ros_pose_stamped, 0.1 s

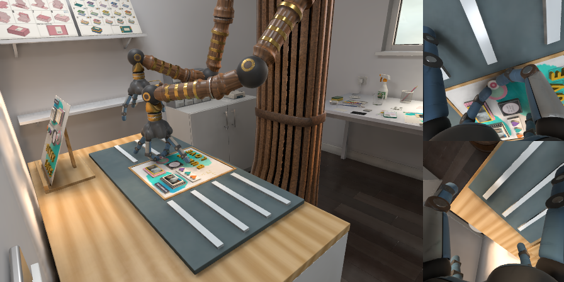R 522 -431 155, 0 0 -100, 100 0 0, 195, tips 0 -110 179, 146 0 158, 0 109 178, -146 0 158. L 603 -128 22, 1 1 -100, -91 -42 -2, 21, tips 0 21 162, 142 0 161, 0 -19 162, -142 0 160. Base. Camera 1046 874 505, -55 -75 -36, -79 60 -6
right_pose: {position: {x: 0.5224, y: -0.4308, z: 0.1555}, orientation: {x: 0.706, y: 0.708, z: -0.001, w: 0.002}}
right_gripper: {position: 0.1954}
right_thumb: {thumb_x: 0.0000, thumb_y: -0.1098, thumb_z: 0.1793}
right_index: {index_x: 0.1459, index_y: -0.0002, index_z: 0.1578}
right_middle: {middle_x: -0.0003, middle_y: 0.1095, middle_z: 0.1784}
right_ring: {ring_x: -0.1456, ring_y: 0.0000, ring_z: 0.1576}
left_pose: {position: {x: 0.6032, y: -0.1276, z: 0.0218}, orientation: {x: -0.844, y: 0.537, z: -0.004, w: 0.007}}
left_gripper: {position: 0.0207}
left_thumb: {thumb_x: 0.0000, thumb_y: 0.0208, thumb_z: 0.1622}
left_index: {index_x: 0.1419, index_y: 0.0000, index_z: 0.1613}
left_middle: {middle_x: 0.0000, middle_y: -0.0195, middle_z: 0.1624}
left_ring: {ring_x: -0.1425, ring_y: 0.0001, ring_z: 0.1602}
base: {forward: 0.0000, left: 0.0000, turn_left: 0.000}

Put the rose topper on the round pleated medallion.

right_pose: {position: {x: 0.5225, y: -0.4309, z: 0.1555}, orientation: {x: 0.706, y: 0.708, z: -0.001, w: 0.003}}
right_thumb: {thumb_x: 0.0000, thumb_y: -0.1097, thumb_z: 0.1793}
right_index: {index_x: 0.1451, index_y: -0.0002, index_z: 0.1582}
right_ring: {ring_x: -0.1457, ring_y: 0.0000, ring_z: 0.1575}
left_pose: {position: {x: 0.6033, y: -0.1277, z: 0.0238}, orientation: {x: -0.844, y: 0.537, z: -0.004, w: 0.007}}
left_gripper: {position: 0.0045}
left_thumb: {thumb_x: 0.0000, thumb_y: 0.0178, thumb_z: 0.1615}
left_index: {index_x: 0.1399, index_y: 0.0000, index_z: 0.1623}
left_middle: {middle_x: 0.0000, middle_y: -0.0173, middle_z: 0.1609}
left_ring: {ring_x: -0.1365, ring_y: 0.0001, ring_z: 0.1652}
base: {forward: 0.0000, left: 0.0001, turn_left: 0.000}
